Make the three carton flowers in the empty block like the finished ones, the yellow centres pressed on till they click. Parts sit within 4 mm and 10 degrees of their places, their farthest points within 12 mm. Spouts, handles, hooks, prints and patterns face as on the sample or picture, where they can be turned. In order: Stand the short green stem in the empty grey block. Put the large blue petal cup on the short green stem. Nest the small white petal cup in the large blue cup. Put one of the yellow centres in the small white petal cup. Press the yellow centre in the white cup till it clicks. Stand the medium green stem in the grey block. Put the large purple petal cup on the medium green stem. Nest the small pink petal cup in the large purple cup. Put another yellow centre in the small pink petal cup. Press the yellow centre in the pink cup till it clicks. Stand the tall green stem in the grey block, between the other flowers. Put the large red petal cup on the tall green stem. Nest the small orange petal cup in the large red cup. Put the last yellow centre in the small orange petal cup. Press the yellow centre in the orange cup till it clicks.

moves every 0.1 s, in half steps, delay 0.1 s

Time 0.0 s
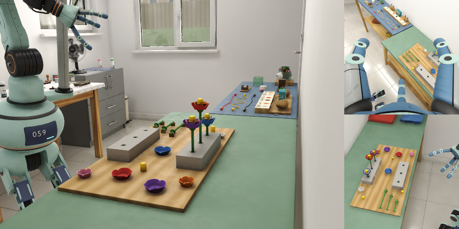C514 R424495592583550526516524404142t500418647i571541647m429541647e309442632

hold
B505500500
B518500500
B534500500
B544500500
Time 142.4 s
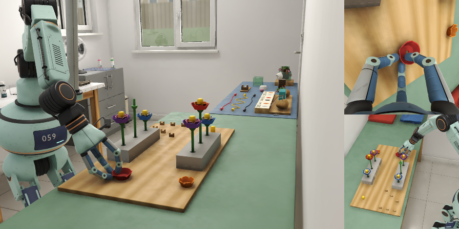C514 R455595462551586497538475411015t500485646i514508646m486508646e396478519

Rm498501500
Rt500496501m499500500
Rt500496502
hold
Rt500502502i496498500m503498501
R500504500t500503501
R502506498t500504500i496497500m504498500
R502506498t500505500i496497500m505497500
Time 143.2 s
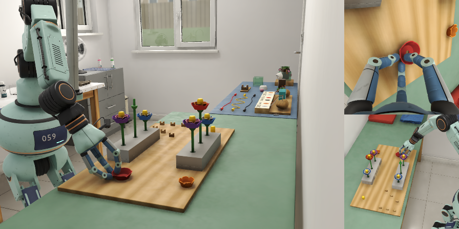C514 R454595462551586497538475411011t500487647i512507647m488507647e396478519

Rt500505500i496497500m505497500
Ri495498500m504497500
Rt500499500i499500499m505497499
Rt500502498i495498497m504498497
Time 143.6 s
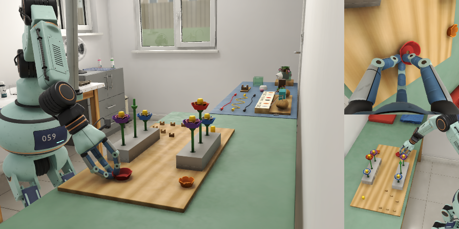C514 R455595462551586497538475411002t500491647i509505648m492505647e396479519

Rt500503498i495497496m504497497
Rm503498498
R500492498
R500482498i496497498
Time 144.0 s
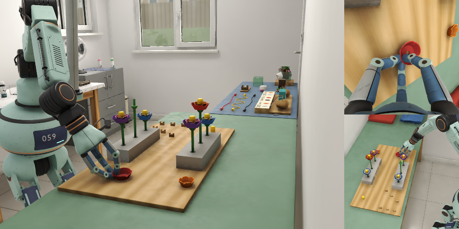C514 R455595462551586497538475411001t500492646i508505646m493504647e396479519

R500474500
R501470504
R500460516
R502446528500502502500
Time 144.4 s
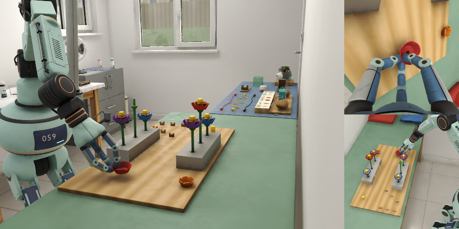C514 R455589462551586497537474411001t500491646i509505646m493504647e396476521

R502434540500506502500
R503426550502508500500
R504420556502508500500
R504420558500508502500
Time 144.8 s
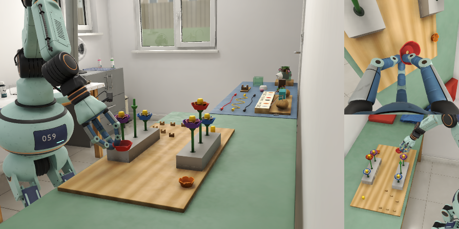C514 R455574471551586495533475409001t500491646i509505646m493504647e393463530

R503424562500506502500
R504426566502506502500
R505430574502508502500
R505440578500508502500i496496498m504499498
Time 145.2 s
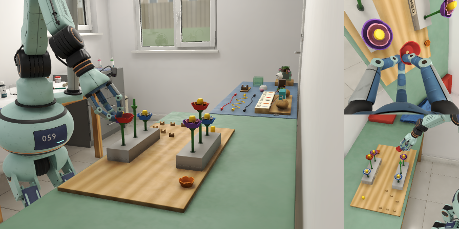C514 R456557485550586492528475407001t500491646i509505646m493504647e389450546

R506450582500508500500
R504460586502506500500
R504472580502504502500
R504482570502504502500
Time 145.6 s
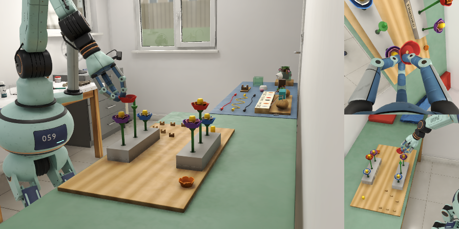C514 R457547503549587489523475406001t500491646i509504647m493504647e382440561

R503490552
R503494536
R503496518
hold
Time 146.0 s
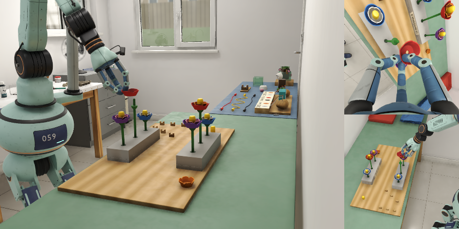C514 R458545514548587489522476405001t500491646i509504647m493504647e378437569

hold
hold
hold
R502504516498500498500
R506508529
